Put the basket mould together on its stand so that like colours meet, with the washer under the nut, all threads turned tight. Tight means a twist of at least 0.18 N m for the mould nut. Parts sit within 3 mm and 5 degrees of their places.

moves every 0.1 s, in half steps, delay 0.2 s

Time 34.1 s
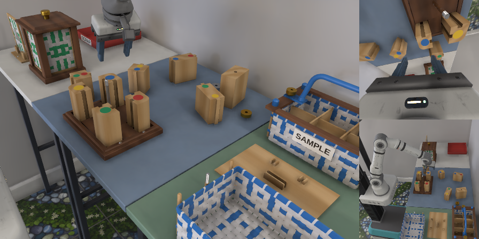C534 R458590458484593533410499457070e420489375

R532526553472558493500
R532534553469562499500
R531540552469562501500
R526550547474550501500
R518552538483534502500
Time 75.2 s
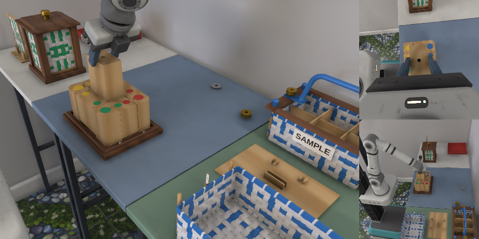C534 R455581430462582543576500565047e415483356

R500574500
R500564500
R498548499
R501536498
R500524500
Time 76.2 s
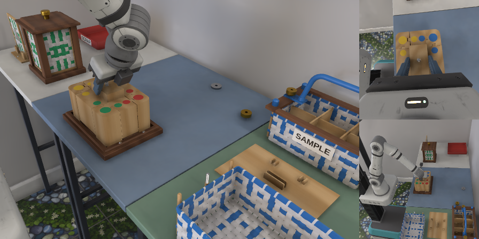C534 R455600430462582543576500566047e425487364

hold
hold
hold
hold
hold
R508482491
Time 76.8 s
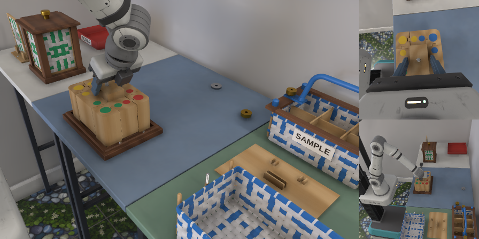C534 R455600430462582543576500566058e425487364

R521452475
R542440478500502500496
R564452501500506500500
R578480532499516502500
R587502553500528500500
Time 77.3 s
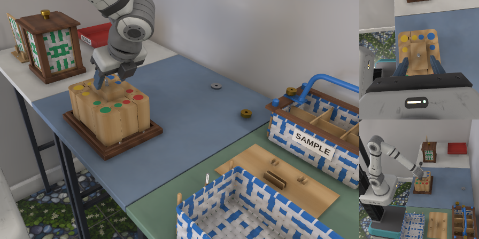C534 R461591427463582544576500565054e424485360

R587516565500538500500
R588522572500546500500
R588526572500550500500
R588526572501552498500
R586528571501552498500
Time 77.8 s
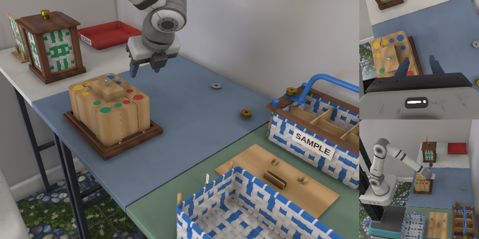C534 R483593441476582552592501540054e435491369

R585530573501550498500
R584532570501550498500
R584534570501552498500
R583536569501552498500
R580538570501552498500
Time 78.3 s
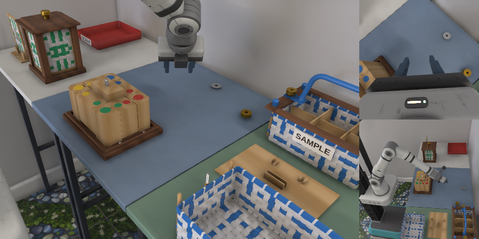C534 R505601459501582557600501497054e445500380

R578542569501548498500
R575546567501544498500
R566550562500534500500
R549552555501522498500
R531540538501510498500
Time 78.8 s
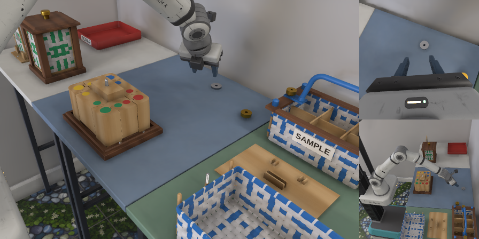C534 R524611477524582552590501457054e454515394

R514520519
hold
R498500499
hold
R503512506
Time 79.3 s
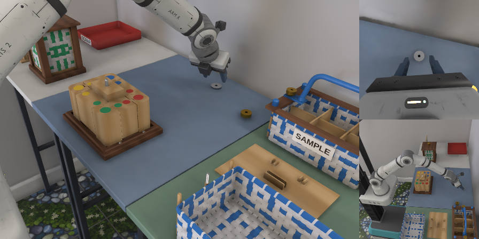C534 R530618483528582550587501451054e457521399

R511534522
R516548529
R515544527
R509526517
hold
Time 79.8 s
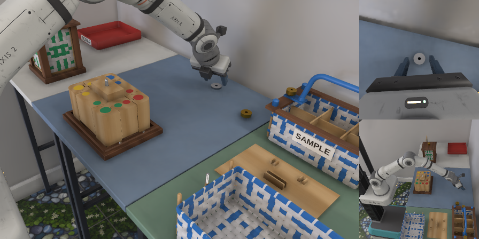C534 R532625487528582550587501451054e460529403

R501502503
hold
R500500500500500500473
hold
hold
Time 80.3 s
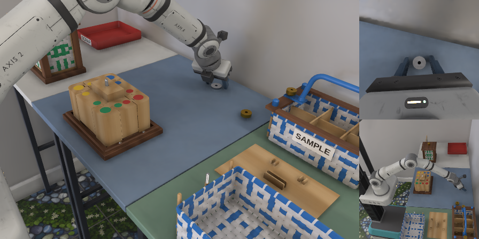C534 R533627489528582550587500451054e460531404

hold
hold
hold
hold
hold
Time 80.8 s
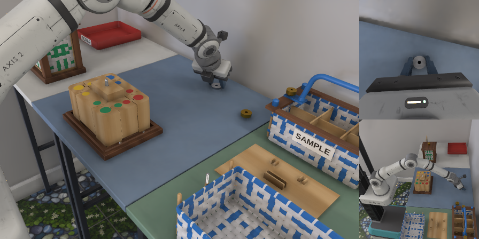C534 R533627489528582550587500451033e460531404

R485472489500500500493
R467446477500498500504
R445430460500494500500
R429442447500490500500
R419450441500486500500
R415450439500482500500
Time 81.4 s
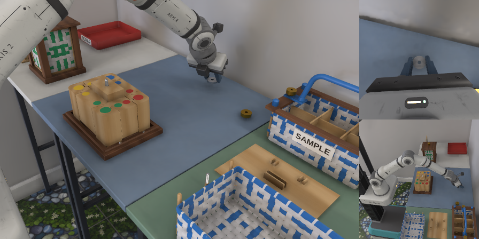C534 R525618483527582551588500453033e453517397

R416452437499480502500
R416454437499480502500
R413456438499482502500
R413458438500482500500
R414458436500480500500
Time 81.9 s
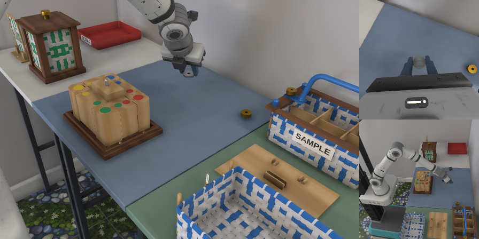C534 R504605467519582555595500467033e439499383

R414458436499480502500
R412458437499480502500
R412462437499480502500
R413462435500480500500
R414464436500480500500
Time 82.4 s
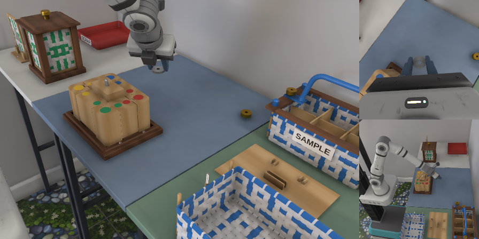C534 R482595451510581557599500483033e423487367

R414466436499484502500
R418472438497488501500
R429486447497492501500
R446500461500494500500
R471506479
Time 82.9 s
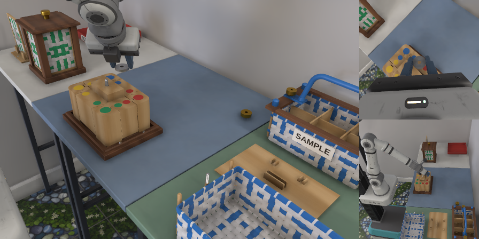C534 R461587435502582558600500497033e405481350

hold
hold
hold
hold
R501512498
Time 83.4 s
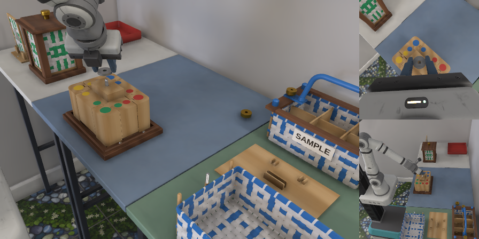C534 R455587431501582558600500499033e402481348

R503526499
R502530501
R500522500
R498510499
hold
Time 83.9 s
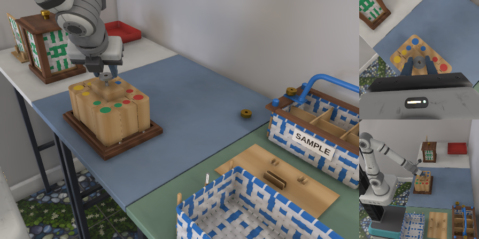C534 R456592431501582558600500499033e406481350

hold
hold
R500508500
R500516500
R500518500
R500512500
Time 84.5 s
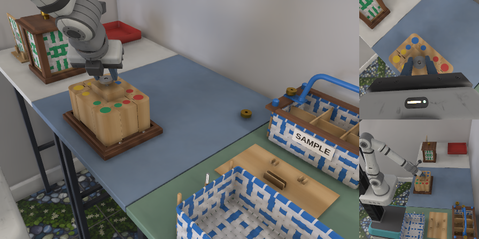C534 R455594431501582558600500499033e407481352

R501506498
hold
R500500500
hold
R500500500499500502513
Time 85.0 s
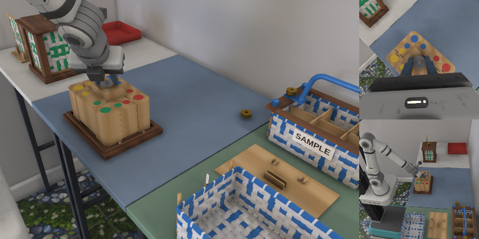C534 R456596431501582558600500499033e408482353

hold
hold
hold
R502494497
R507470479
R520446465498494499504
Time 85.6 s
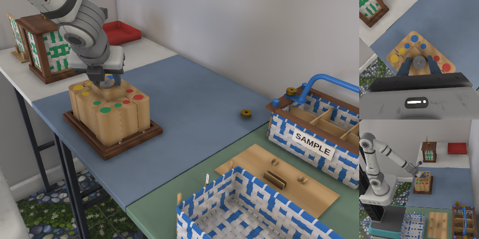C534 R456596431500582557600501499046e408482353

R548452472497478498500
R579480489491458500500
R594506504485440498500
R587514508482430495500
R577516509484426491500
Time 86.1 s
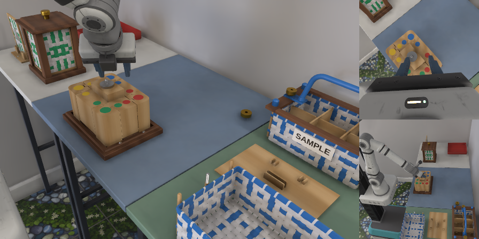C534 R467588426490584553598500519050e416483355

R577520511484424491500
R577522509485424489500
R577522511489424487500
R578522512490424485500
R580524513493426484500
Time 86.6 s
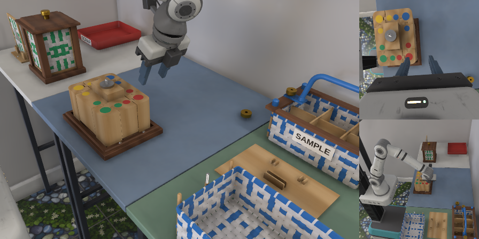C534 R488593428469592526565501576050e440494370

R581526515494426483500
R581526515496424482500
R583526516499424481500
R582528518501424482500
R582528518504424481500
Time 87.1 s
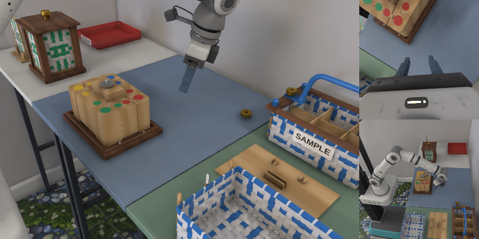C534 R508599432474597501504500600050e455508383

R582528521505424482500
R582528521510426483500
R583530524512426484500
R587534526512428486500
R589540529510436490500
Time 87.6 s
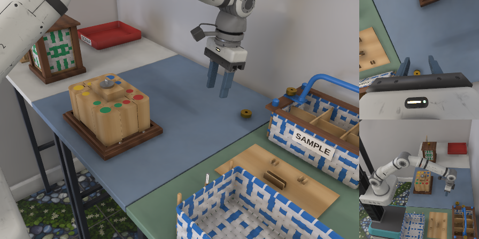C534 R530606437491599494441500581050e464521389

R579546526508456493500
R563544519507474495500
R535528511
R514510503
hold
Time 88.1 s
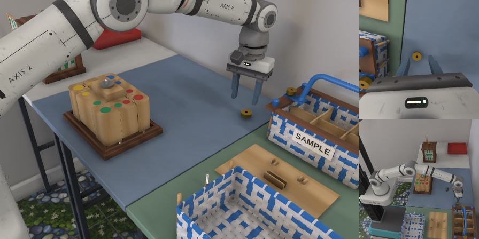C534 R549617443499600500413500549050e474539393

hold
R499526502500500500500
R499550502
R497556501
R498540499
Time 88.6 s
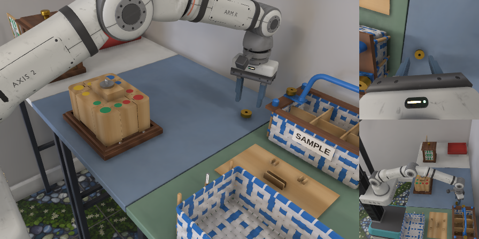C534 R549620444500600500413500549050e475541394

R498520499
hold
hold
R500498500500500500473
hold
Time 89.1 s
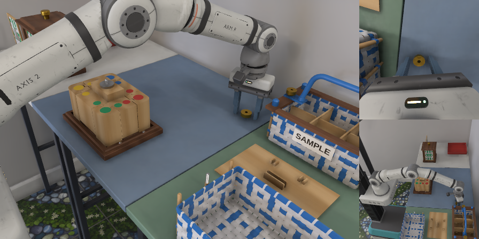C534 R549628444500600500413500549050e475543394

hold
hold
hold
hold
hold
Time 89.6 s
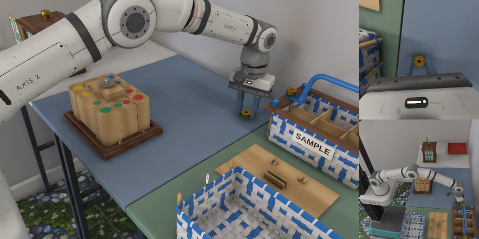C534 R549628444500600500413500549031e475543394

hold
R481472496500496500500
R460446494500492500500
R432430490500476500500
R414440486500460500500
R403448485500442500500
